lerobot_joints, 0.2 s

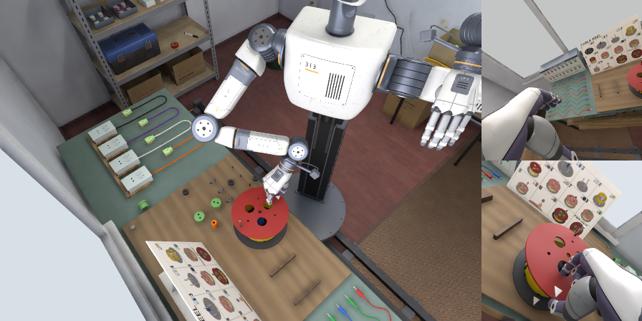R joints 54 21 -106 120 15 -109 127, 363 -48 119, 4 0 -100, 91 -40 4, 26, tips 15 18 124, 16 74 125, 6 45 63, -10 42 56, -22 42 51. L joints 129 88 -58 143 119 -110 60, 250 300 568, 0 0 -100, -100 0 0, 96, tips 15 12 123, 21 -106 124, 4 -106 125, -13 -107 122, -28 -104 102. Torso joints 826. Base. Camera 908 164 1177, -49 -32 -81, -46 89 -7
{"right_j1.pos": 54.4, "right_j2.pos": 20.8, "right_j3.pos": -106.3, "right_j4.pos": 120.5, "right_j5.pos": 15.3, "right_j6.pos": -109.2, "right_j7.pos": 127.0, "right_grip.pos": 27, "right_thumb_x.pos": 14.9, "right_thumb_y.pos": 18.4, "right_thumb_z.pos": 124.2, "right_index_x.pos": 15.9, "right_index_y.pos": 74.1, "right_index_z.pos": 125.5, "right_middle_x.pos": 6.4, "right_middle_y.pos": 44.6, "right_middle_z.pos": 62.6, "right_ring_x.pos": -10.2, "right_ring_y.pos": 42.4, "right_ring_z.pos": 56.1, "right_little_x.pos": -21.9, "right_little_y.pos": 41.9, "right_little_z.pos": 50.8, "left_j1.pos": 128.9, "left_j2.pos": 88.3, "left_j3.pos": -57.6, "left_j4.pos": 143.2, "left_j5.pos": 118.6, "left_j6.pos": -109.7, "left_j7.pos": 60.0, "left_grip.pos": 100, "left_thumb_x.pos": 15.1, "left_thumb_y.pos": 12.0, "left_thumb_z.pos": 123.1, "left_index_x.pos": 21.1, "left_index_y.pos": -105.7, "left_index_z.pos": 124.2, "left_middle_x.pos": 4.0, "left_middle_y.pos": -106.2, "left_middle_z.pos": 125.3, "left_ring_x.pos": -12.5, "left_ring_y.pos": -106.9, "left_ring_z.pos": 121.5, "left_little_x.pos": -28.1, "left_little_y.pos": -104.4, "left_little_z.pos": 102.2, "t1.pos": 825.9, "forward.pos": 0.0, "left.pos": 0.0, "turn_left.pos": 0.0}

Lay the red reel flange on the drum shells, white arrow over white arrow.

{"right_j1.pos": 54.0, "right_j2.pos": 20.7, "right_j3.pos": -106.7, "right_j4.pos": 119.7, "right_j5.pos": 14.6, "right_j6.pos": -108.8, "right_j7.pos": 127.1, "right_grip.pos": 11, "right_thumb_x.pos": 17.5, "right_thumb_y.pos": 47.2, "right_thumb_z.pos": 116.1, "right_index_x.pos": 19.1, "right_index_y.pos": 44.0, "right_index_z.pos": 116.1, "right_middle_x.pos": 6.3, "right_middle_y.pos": 44.6, "right_middle_z.pos": 62.6, "right_ring_x.pos": -10.6, "right_ring_y.pos": 41.9, "right_ring_z.pos": 56.7, "right_little_x.pos": -21.3, "right_little_y.pos": 41.1, "right_little_z.pos": 51.5, "left_j1.pos": 128.9, "left_j2.pos": 88.4, "left_j3.pos": -57.6, "left_j4.pos": 143.2, "left_j5.pos": 118.6, "left_j6.pos": -109.6, "left_j7.pos": 60.0, "left_grip.pos": 100, "left_thumb_x.pos": 15.1, "left_thumb_y.pos": 12.0, "left_thumb_z.pos": 123.1, "left_index_x.pos": 21.1, "left_index_y.pos": -105.7, "left_index_z.pos": 124.2, "left_middle_x.pos": 4.0, "left_middle_y.pos": -106.2, "left_middle_z.pos": 125.3, "left_ring_x.pos": -12.5, "left_ring_y.pos": -106.9, "left_ring_z.pos": 121.5, "left_little_x.pos": -28.1, "left_little_y.pos": -104.4, "left_little_z.pos": 102.2, "t1.pos": 826.0, "forward.pos": 0.0, "left.pos": 0.0, "turn_left.pos": 0.0}
